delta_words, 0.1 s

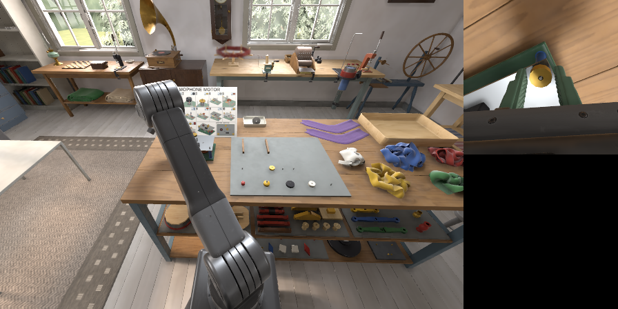R -310 591 739, 0 100 0, -92 0 38, 35. Base. Head 3 41. Camera 679, 0 66 75, 100 0 0

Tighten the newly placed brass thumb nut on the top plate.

R right 0 tipaway 0 close 35 B500500500 E499500
